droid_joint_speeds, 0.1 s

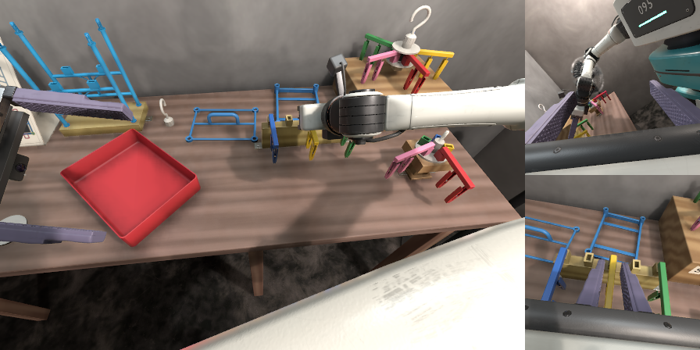R joints 80 63 -98 123 -155 72 90, 554 -306 134, 75 -18 -64, -23 -97 0, 28. L joints 35 38 -20 102 -45 89 -83, 351 83 324, -40 -92 -7, -83 39 -40, 128. Torso joints 371. Base. Head -20 53. Camera 140 -25 532, 57 -20 -80, -34 -94 0

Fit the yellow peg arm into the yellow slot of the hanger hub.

[-0.07, -0.04, -0.01, -0.10, -0.06, -0.07, 0.02, 0.78, 0.01, 0.00, 0.00, -0.01, 0.00, 0.00, 0.00, 0.00, -0.001, 0.000, 0.000, 0.00, 0.00, 0.00]
